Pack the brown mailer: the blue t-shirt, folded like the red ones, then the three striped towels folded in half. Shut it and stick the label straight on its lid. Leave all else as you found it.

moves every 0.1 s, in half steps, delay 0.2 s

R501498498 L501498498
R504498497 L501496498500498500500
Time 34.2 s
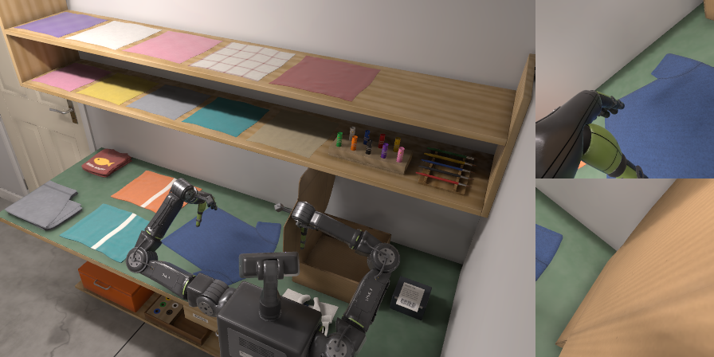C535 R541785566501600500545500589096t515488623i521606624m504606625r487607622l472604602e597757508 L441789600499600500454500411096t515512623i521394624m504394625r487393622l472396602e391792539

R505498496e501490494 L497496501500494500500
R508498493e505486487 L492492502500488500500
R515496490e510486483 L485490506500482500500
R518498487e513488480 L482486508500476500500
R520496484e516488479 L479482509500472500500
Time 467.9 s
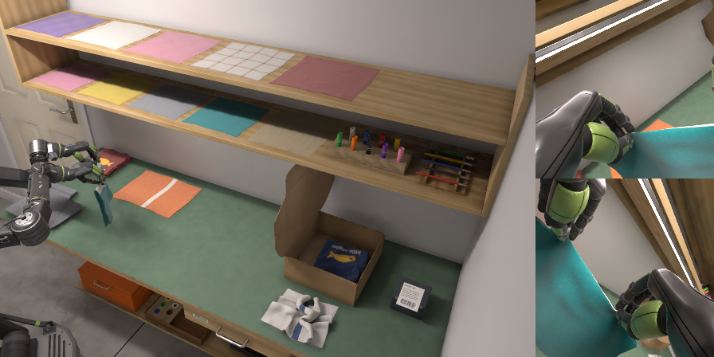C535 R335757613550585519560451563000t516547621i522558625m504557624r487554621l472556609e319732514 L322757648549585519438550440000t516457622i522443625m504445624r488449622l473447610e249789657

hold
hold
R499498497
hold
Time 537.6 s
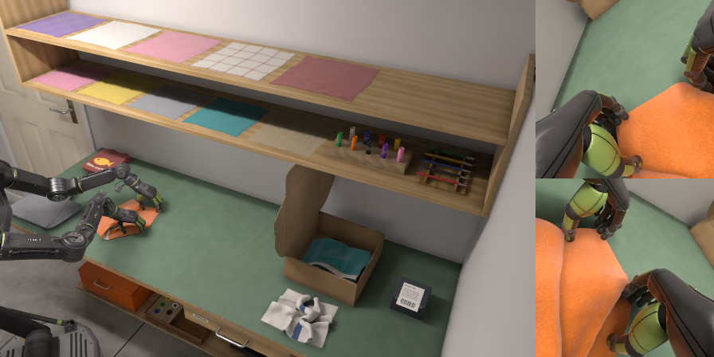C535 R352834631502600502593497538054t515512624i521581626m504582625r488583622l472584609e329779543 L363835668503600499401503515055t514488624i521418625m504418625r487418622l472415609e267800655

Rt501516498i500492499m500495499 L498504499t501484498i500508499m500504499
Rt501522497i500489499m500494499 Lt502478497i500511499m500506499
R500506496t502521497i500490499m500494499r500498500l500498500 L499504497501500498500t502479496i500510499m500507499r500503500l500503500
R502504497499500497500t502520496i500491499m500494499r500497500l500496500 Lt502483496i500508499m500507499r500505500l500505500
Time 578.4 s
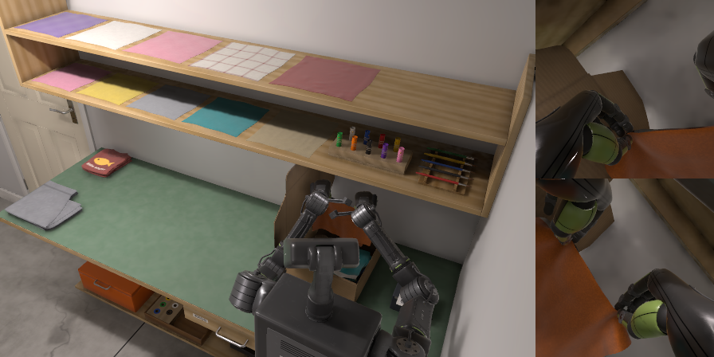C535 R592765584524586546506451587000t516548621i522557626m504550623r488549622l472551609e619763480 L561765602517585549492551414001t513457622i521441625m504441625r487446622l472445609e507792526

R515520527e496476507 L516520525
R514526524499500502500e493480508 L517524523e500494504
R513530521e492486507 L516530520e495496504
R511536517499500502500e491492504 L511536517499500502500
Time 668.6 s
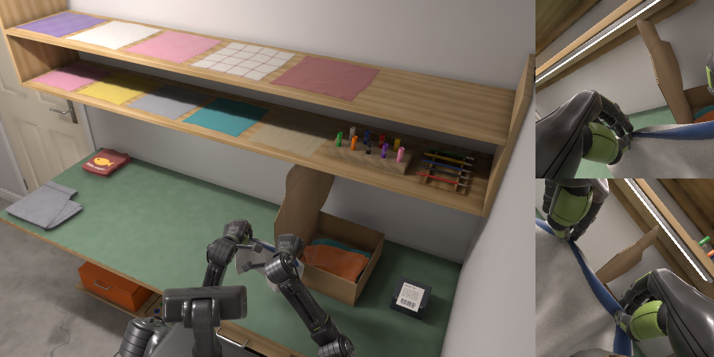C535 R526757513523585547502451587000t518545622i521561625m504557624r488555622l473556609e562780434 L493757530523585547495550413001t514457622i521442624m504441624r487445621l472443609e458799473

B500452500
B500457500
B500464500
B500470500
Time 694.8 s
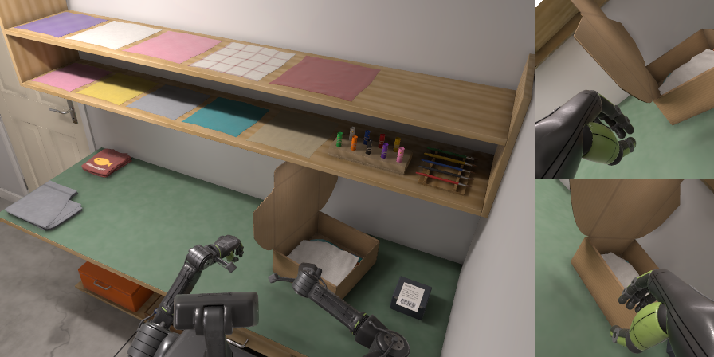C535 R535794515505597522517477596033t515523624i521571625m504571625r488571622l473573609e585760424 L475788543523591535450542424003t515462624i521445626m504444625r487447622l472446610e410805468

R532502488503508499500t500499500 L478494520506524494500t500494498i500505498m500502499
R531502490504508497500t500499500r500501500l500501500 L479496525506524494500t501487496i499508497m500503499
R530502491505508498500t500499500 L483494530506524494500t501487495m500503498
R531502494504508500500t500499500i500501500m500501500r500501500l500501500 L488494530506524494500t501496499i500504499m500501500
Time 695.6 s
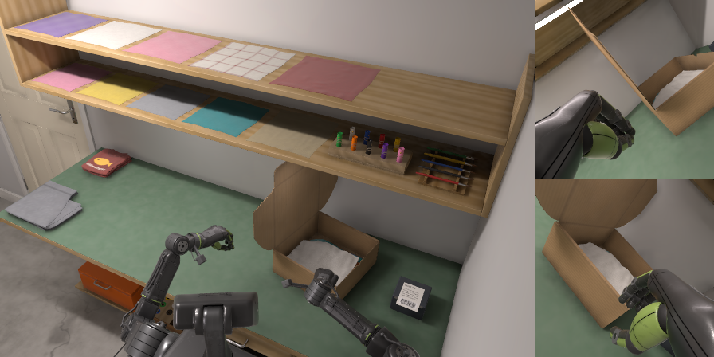C535 R549795512508596527528471592037t515521624i521573625m504573626r488573622l472575609e590762418 L468787555543585530431552450000t515457624i522448626m504449625r487449622l472447610e403797473

R532502504504508497500 L525496530503524495500
R534502505504508497500t500499500l500501500 L534496530502522497500
R529502505504508500500 L538496530502520497500t501497499i499503499
R525502505504506500500 L538494526502518497500
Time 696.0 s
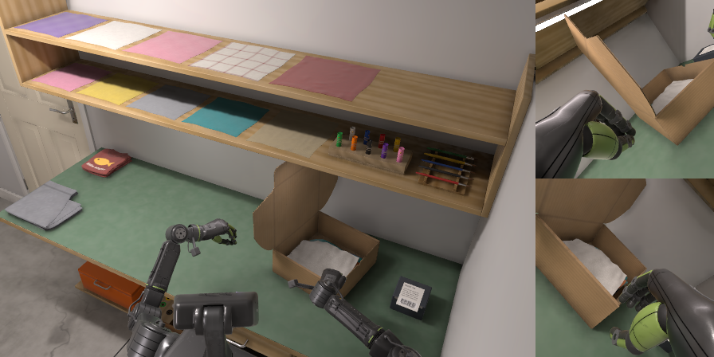C535 R556796514512595530533468589038t515521624i521574625m504574626r488574622l472576609e592762416 L471786562551583523425556465000t515458624i522449626m504449625r487449622l472447610e411792481

R519502503503504499500 L530494517503514499500
R511500501501504498500 L518496508502508501500
R504498497 L508496502
hold
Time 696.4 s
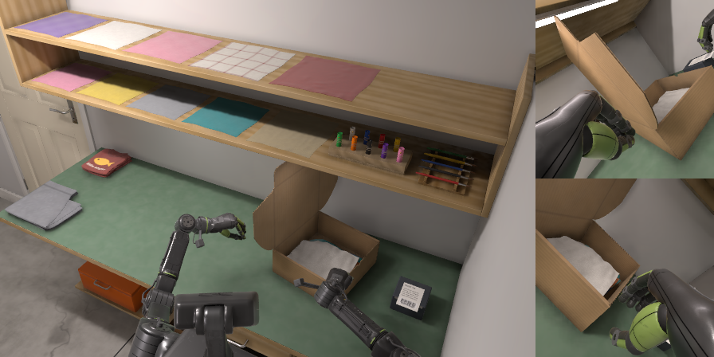C535 R561797516513594531536466587039t515520624i521574625m504574626r488574622l472576609e592763415 L478786567554582518422557474000t515458624i521448626m504449625r487449622l472447610e418786487

hold
hold
Li500503499
hold
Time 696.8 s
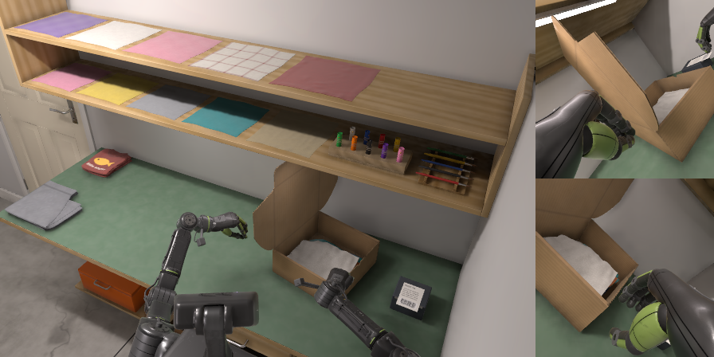C535 R561797516514594531537466587039t515520624i521574625m504574626r488574622l472576609e592763415 L479786568554582518422557475000t515458624i521448626m504449625r487449622l472447610e419786487

hold
R500498500
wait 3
L504498497
L508498498
L513496498500502500500
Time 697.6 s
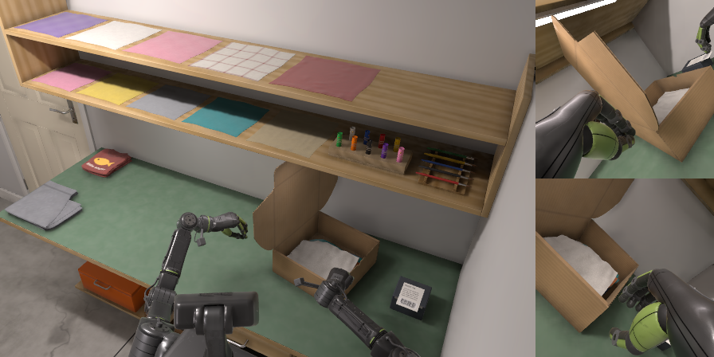C535 R561797516514594531537466587039t515520624i521574625m504574626r488574622l472576609e592763416 L479786568554582518422557475000t515458624i521448626m504449625r487449622l472447610e419786487

L519496499
L524496497
L525496496500502500500
L524496493
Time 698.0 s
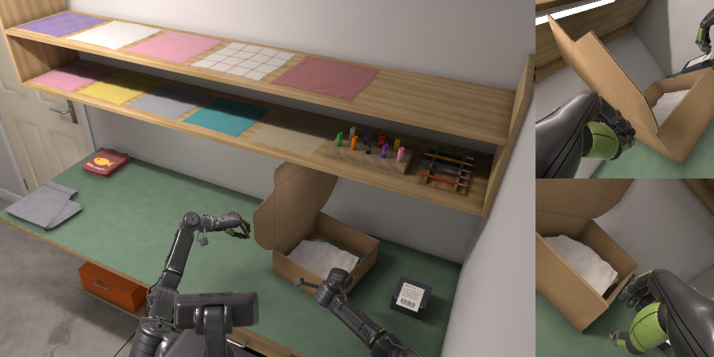C535 R561797516514594531537466587039t515520624i521574625m504574626r488574622l472576609e592763416 L483786568554582517422557475000t515458624i521448626m504449625r487449622l472447610e421785488

L524498493500502500500
L524498490
L522496489503502499500
L522496489503504499500
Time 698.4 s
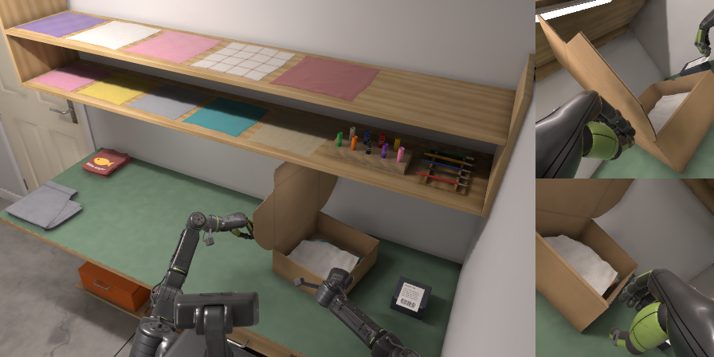C535 R561797516514594531537466587039t515520624i521574625m504574626r488574622l472576609e592763416 L488786567555582516421557476000t515458624i521448626m504449625r487449622l472447610e424785488

L522496489
L521496487
L519498486500498500500
L517498482500494500500
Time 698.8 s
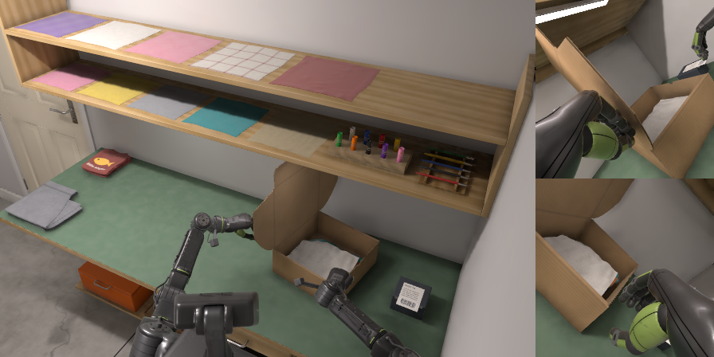C535 R561797516514594531537466587039t515520624i521574625m504574626r488574622l472576609e592763416 L492786565555582516421557478000t515458624i521448626m504449625r487449622l472447610e426786488

L517498477498492499500
L519496478500490500500
L521496482500490500500
L521496482500490500500
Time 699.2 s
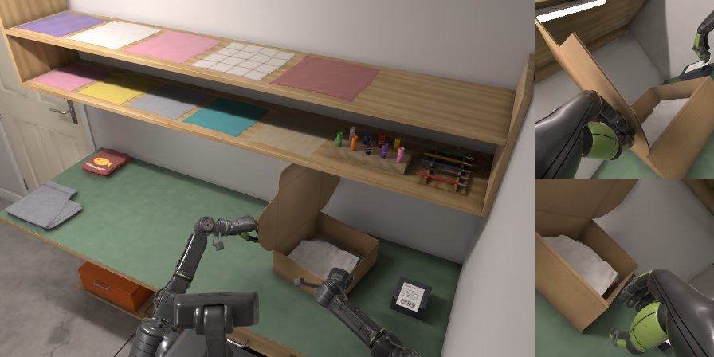C535 R561797516514594531537466587039t515520624i521574625m504574626r488574622l472576609e592763416 L496786562554582519422557474000t515458624i521449626m504449625r487449622l472447610e425790485

L523498483500490500500
L524498486500490500500t500496498
L523498488500490500500i500501499
L522496489500490500500
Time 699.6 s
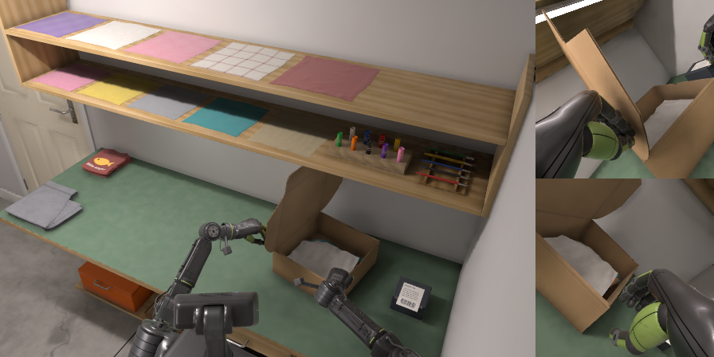C535 R561797516514594531537466587039t515520624i521574625m504574626r488574622l472576609e592763416 L501786559553582522424557468000t514459624i521450626m504449625r487449622l472447610e426793483

L521496491500492500500
L516498493t501496499
L510498494500498500500
L506498497500498500500
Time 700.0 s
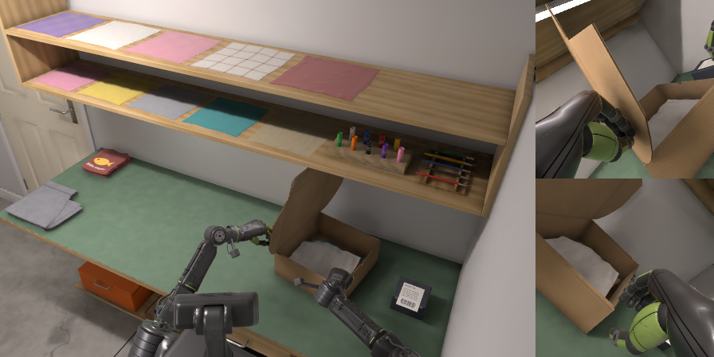C535 R561797516514594531537466587039t515520624i521574625m504574626r488574622l472576609e592763416 L505786558551582525426557464000t514459624i521450625m504449625r487449622l472447610e427795482

hold
Lt501497499
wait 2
R499498502
R496498507502502501500t500499500
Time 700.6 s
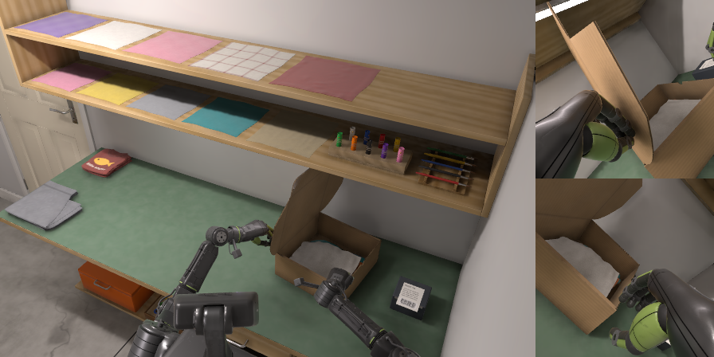C535 R561797516514594531537466587039t515520624i521574625m504574626r488574622l472576609e592763416 L505786558551582526427557463000t514459624i521450625m504449625r487449622l472447610e428795482

R493498517502506501500
R490498526502510501500 Li500500501
R486498533503512502500
R485500535503512502500i500501500m500501500r500501500l500501500
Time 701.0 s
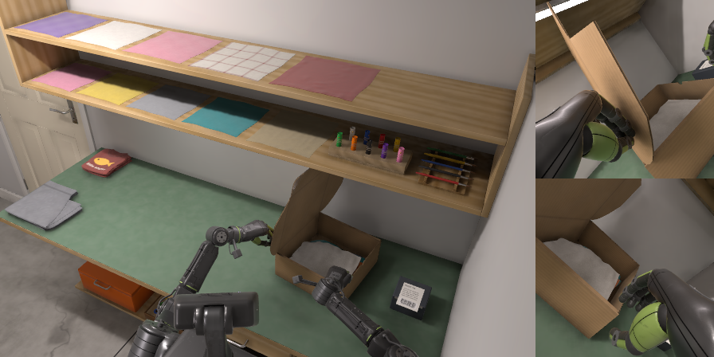C535 R559797520514594531540465585039t514519624i521574625m504574626r488574622l472576609e588764420 L505786558551582526427557463000t514459624i521450625m504449625r487449622l472447610e428795482

R485500535504512500500
R485500535504512500500
R486502533503512502500
R486502533503514502500t501499500e457496536
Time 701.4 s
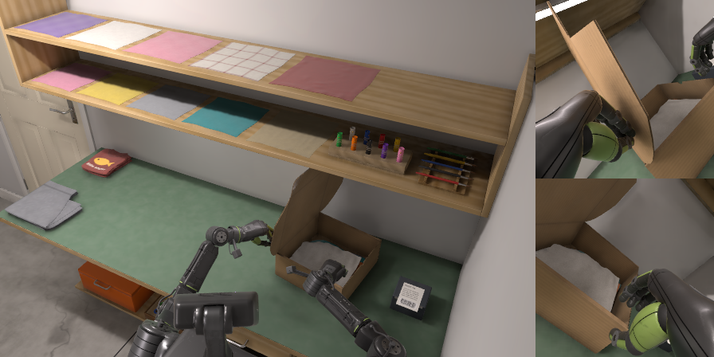C535 R556798528516593532548464580040t514519624i521575625m504575626r488575622l472577609e580765427 L505786558551582526427557463000t514459624i521450626m504449625r487449622l472447610e428795482

R485502531504514500500
R486502529503512499500
R486508529502508501500
R486510529502506501500 L502498497
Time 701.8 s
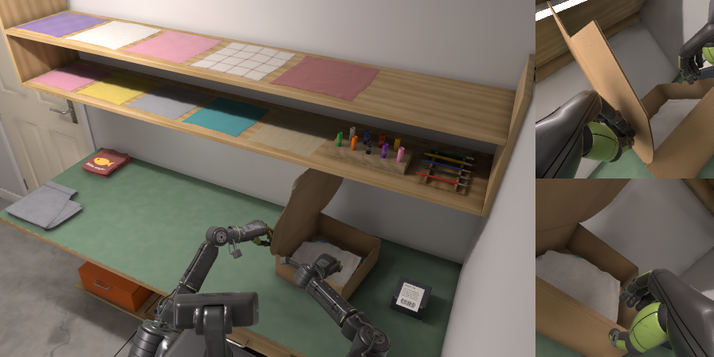C535 R553799536518593532556463574041t515519624i521575625m504575626r488575622l472577609e571765434 L505786558551582526427557463000t514459624i521450626m504449625r487449622l472447610e428795482

R484518528
R485524526 Li501500500
R489528519
R494530510503500499500
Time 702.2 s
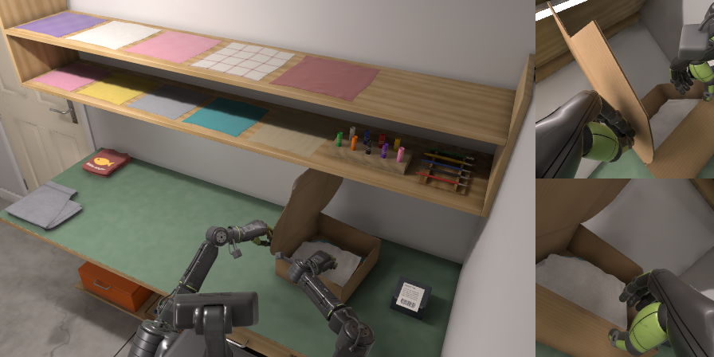C535 R549803543519593532558463573041t515519624i521575625m504575626r488575622l472577609e562766439 L505786558551582526427557463000t514459624i521450626m504449625r487449622l472447610e428795482

R500532504
R502534501
R501532498
R500530496
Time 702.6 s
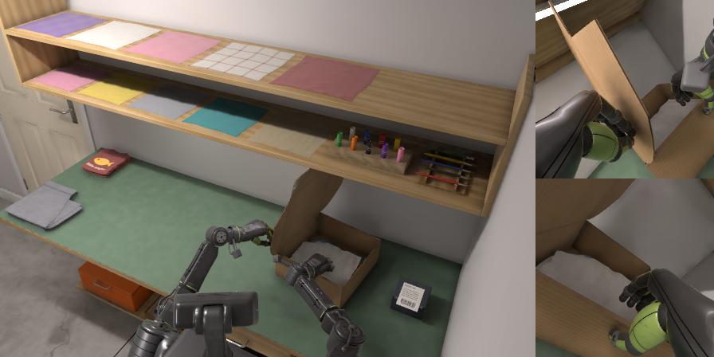C535 R549811545519593533558463572041t515519624i521575625m504575626r488575622l472577609e558769440 L505786558551582526427557463000t514459624i522449626m504449625r487449622l472447610e428795482

R502522497
R502512497
R499504497
hold
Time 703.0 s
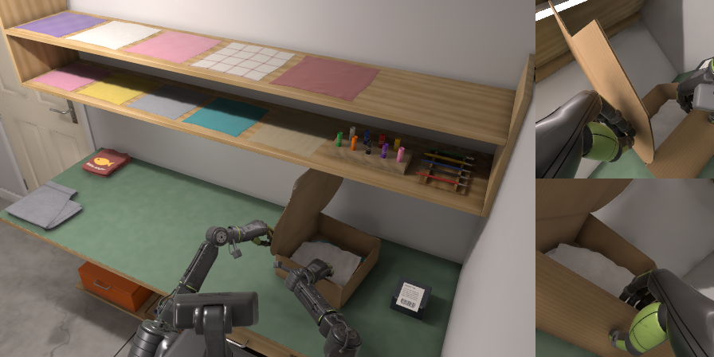C535 R549816545519593533558463572041t515519624i521575625m504575626r488575622l472577609e556772440 L505786558551582526427557463000t514459624i522449626m504449625r487449622l472447610e428795482

hold
Li499501499
hold
hold
R503496495
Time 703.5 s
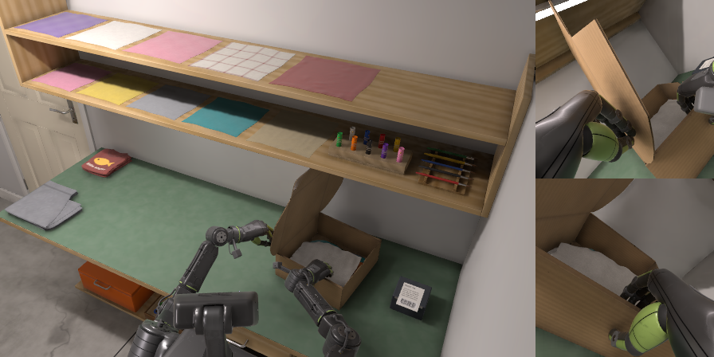C535 R548816545519593533558462572041t515519624i521575625m504575626r488575622l472577609e556772440 L505786558551582526427557463000t514459624i522450625m504449625r487449622l472447610e428795482

hold
hold
hold
Rt500505500i500495500m500494500r500495500l500495500
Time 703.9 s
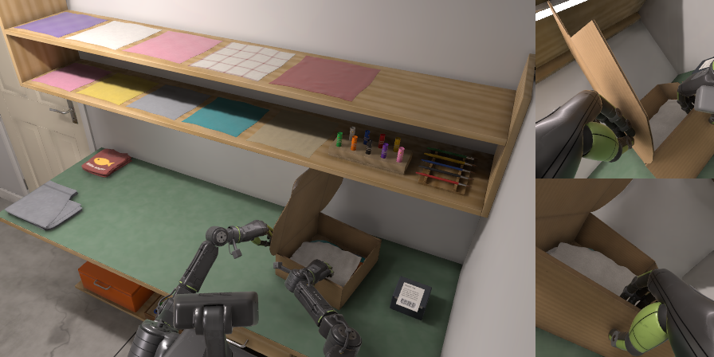C535 R549816545519593533558462572041t515519624i521575625m504575626r488575622l472577609e557772439 L505786558551582526427557463000t514459624i521449625m504449625r487449622l472447610e428795482

hold
Ri500495500m500494500r500495500l500495500
Rt499500500m500499500r500494500l500495500
Rt500507499i500497499m500499499r500495500l500495500
Rt501517496i499493498m500497498
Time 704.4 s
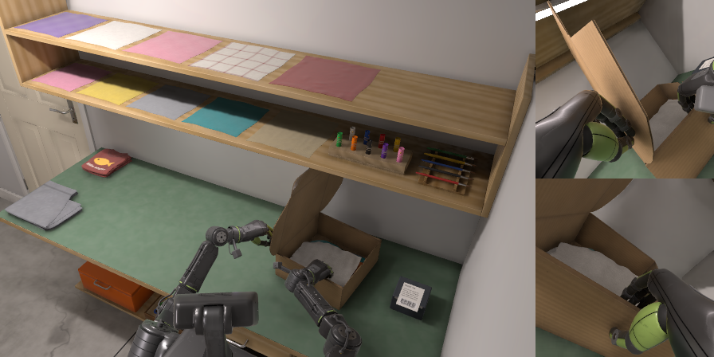C535 R549816545519593533558463572033t515521624i521570625m504569626r488570622l472572609e556772439 L505786558551582526427557463000t514459624i521449625m504449625r487449622l472447610e428795482

Rt502527493i499489497m500494498
Rt503526492i499490497m500494498
Rt503521493i500490498m500493499r500496500l500496500
Rt500488504i501507503m500503502r500502500l500501500 Lt501497499
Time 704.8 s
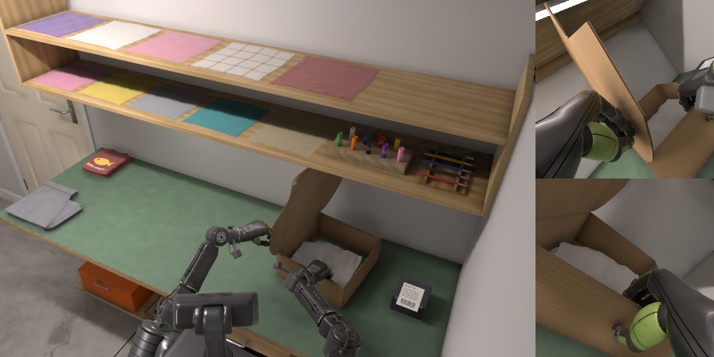C535 R549816545519593533558463572013t514535622i520561623m504565624r488566622l472568609e556772439 L505786558551582526427557463000t514459624i521449625m504449625r487449622l472447610e428795482

Rt500485504i501509503
Rt501499501i500503501m500502501r500497500l501499500
Rt502518494i499491497m500494498r500493500
Rt503530489i499484495m500491497
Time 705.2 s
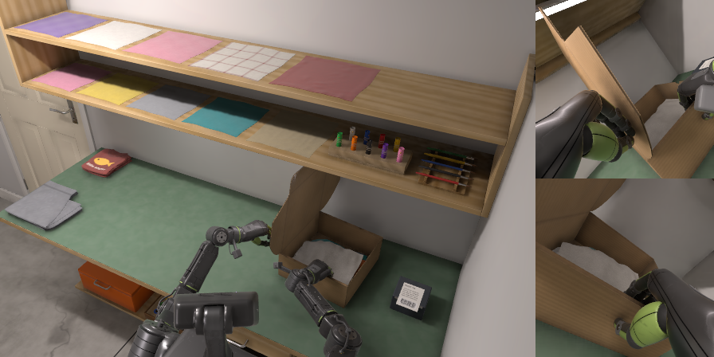C535 R549816545519593533558463572023t515528624i521566625m504566625r488567622l472569609e556772439 L505786558551582526427557463000t514458624i521449625m504449625r487449622l472447610e428795482

Rt500497502i500498501m500496501r500494500
Rt500495502i501505502m500503502r500498499
Rt501505499i500499500m500501500r500496498
Rt502519493i500492497m500497498l500498499
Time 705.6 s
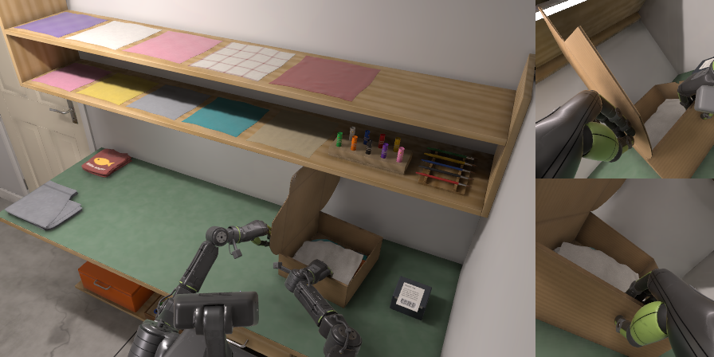C535 R549816545519593533558462572009t515536623i521559624m504561625r487561623l473568610e557772440 L505786558551582526427557463000t514458624i521449625m504449625r487449622l472447610e428795482

Rt503523490i499489496m500494497r501495498 Lt501497499
hold
Rt503522490i499490496m500494498
Rt503521491
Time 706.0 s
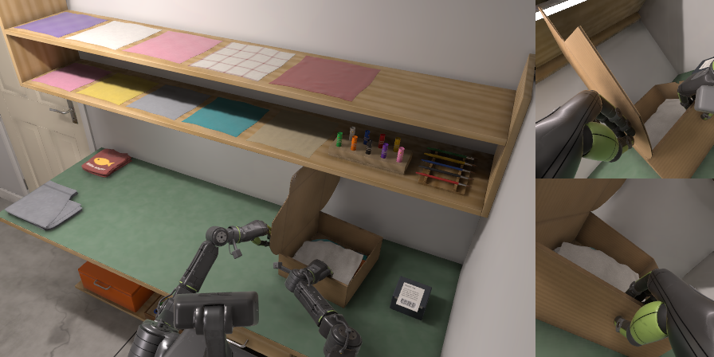C535 R549816545519593533558463573006t515538623i520558624m503560624r488561622l473568609e557772439 L505786558551582526427557463000t514458623i521449625m504449625r487449622l472447610e428795482

hold
Rm501495498
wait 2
L503498495
L504498493499498502500
L509500489498494503500
L510500485497492505500
L513502484496492507500
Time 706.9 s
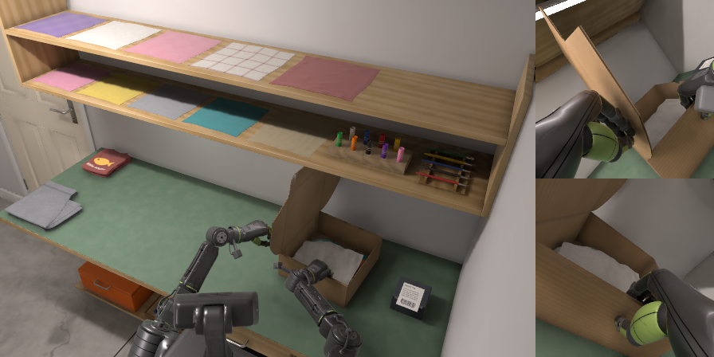C535 R549816545519593533558463573006t515538623i520558624m504560624r488561622l473567609e557772439 L505786558550583526427556462000t514458623i521449625m504449625r487449622l472447610e428796482

L518500485496492507500
L519500486496492507500
L521498487497490505500
L522498489498490503500
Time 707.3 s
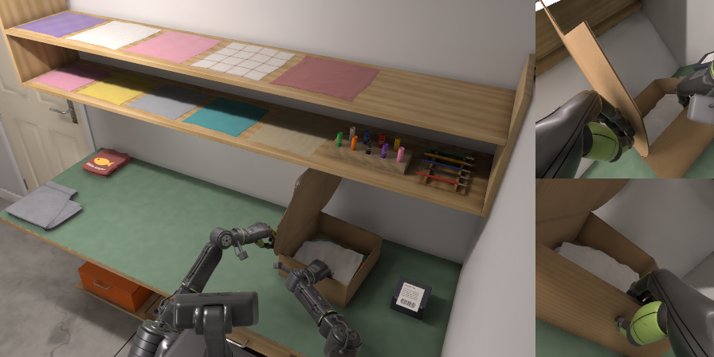C535 R549816545519593533558463573006t515538623i520558624m504560624r488561622l473567609e557772439 L508787556544586527427552455000t514458624i521449625m504449625r487449622l472447610e429796481

L521496491500490500500
L522496494500490500500
L524496493500490500500
L525496496503488499500t501496499
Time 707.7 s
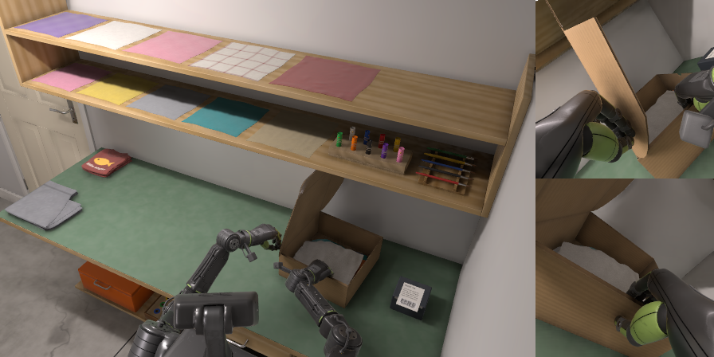C535 R549816545519593533558463573006t515538623i520558624m504560624r488561622l473568609e557772439 L512787554540587529430550449000t514459624i521451625m504449625r487449622l472447610e433797481

L525496496503488499500t501496499
L526498498500490500500i501498501
L525496500500490500500
Rt503521491i500489496m500494498 L524496502500488500500t501496499
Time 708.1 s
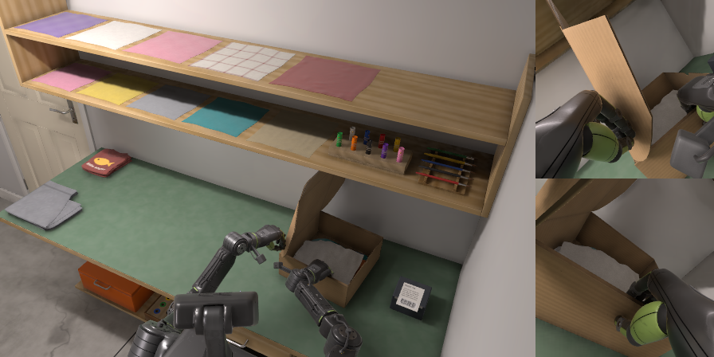C535 R549816545519593533558463573006t515538622i520558624m504560624r488561622l473568609e557772439 L516787554538587533434550444000t513460624i521452624m504449625r487449622l472447610e437798480

L522494501501488498500
L521494503501490498500
L519496503500492500500
L515496502
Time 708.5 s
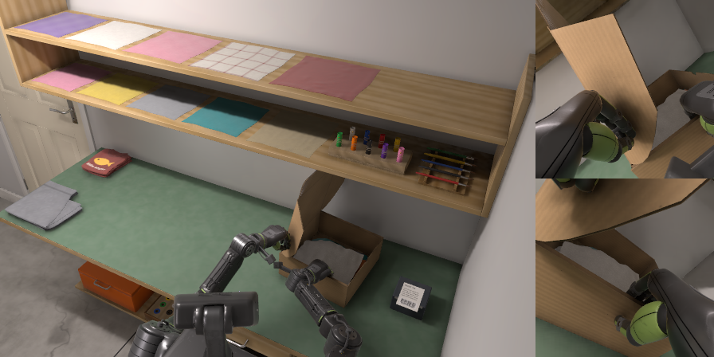C535 R549816545519593533558463573005t515538622i520558624m504560624r488561622l473568609e557772439 L520787555535587535439550438000t513460624i522452625m504449625r487449622l472447610e443798479

L510496499500496500500t501497498m500499500
hold
L505496498503500499500
hold
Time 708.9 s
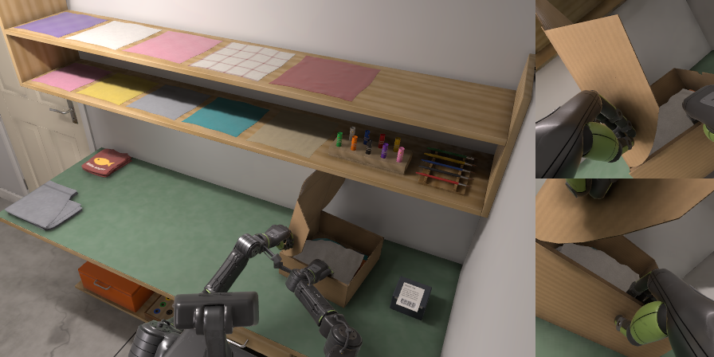C535 R549816545519593533558463573005t515539622i520558624m504560624r488561622l473568609e557772440 L522787556533587536441549436000t514460624i522451625m504451624r487449622l472447610e445798479

Rm500493497 L504496497
hold
L505496496500500500500
L506496497500498500500
L512496495500496500500e508492502
